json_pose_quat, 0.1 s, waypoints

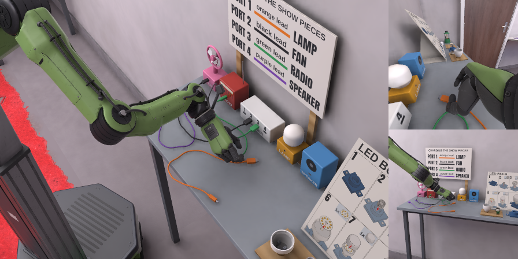R 288 -644 44, 35 -49 -80, -75 -66 8, 13, tips 17 28 106, 17 67 107, 7 43 75, -10 40 66. Base. Camera -456 -1116 1127, 51 44 -74, 58 -81 -8
{"arm": {"position": [0.288, -0.644, 0.044], "rotation": [0.163, 0.869, -0.381, 0.271], "gripper": 0.013, "thumb": [0.017, 0.028, 0.106], "index": [0.017, 0.067, 0.107], "middle": [0.007, 0.043, 0.075], "ring": [-0.010, 0.040, 0.066]}, "base": [0.000, 0.000, 0.000]}

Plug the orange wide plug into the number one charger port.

{"arm": {"position": [0.301, -0.661, 0.013], "rotation": [0.138, 0.865, -0.405, 0.261], "gripper": 0.012, "thumb": [0.017, 0.027, 0.106], "index": [0.017, 0.066, 0.107]}}
